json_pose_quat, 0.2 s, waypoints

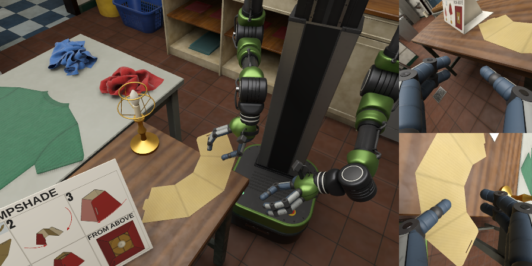R 438 -184 115, 43 -52 -74, 7 -79 60, 44, tips 0 -31 146, 12 30 147, -12 30 147. L 555 15 118, 59 -73 -35, -77 -38 -50, 44, tips 0 31 146, 12 -30 147, -12 -30 147. Camera 1007 24 857, -61 -30 -74, -43 90 -1
{"right": {"position": [0.438, -0.184, 0.115], "rotation": [0.304, 0.927, 0.102, 0.197], "gripper": 0.044, "thumb": [0.000, -0.031, 0.146], "index": [0.012, 0.030, 0.147], "middle": [-0.012, 0.030, 0.147]}, "left": {"position": [0.555, 0.015, 0.118], "rotation": [0.090, 0.614, -0.548, 0.561], "gripper": 0.044, "thumb": [0.000, 0.031, 0.146], "index": [0.012, -0.030, 0.147], "middle": [-0.012, -0.030, 0.147]}}

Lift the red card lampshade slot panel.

{"right": {"position": [0.398, -0.167, 0.104], "rotation": [0.386, 0.906, 0.089, 0.152], "gripper": 0.036, "thumb": [0.000, -0.026, 0.145], "index": [0.012, 0.026, 0.146], "middle": [-0.012, 0.026, 0.146]}, "left": {"position": [0.569, 0.015, 0.120], "rotation": [0.063, 0.530, -0.602, 0.594], "gripper": 0.035, "thumb": [0.000, 0.023, 0.144], "index": [0.012, -0.024, 0.145], "middle": [-0.012, -0.024, 0.145]}}
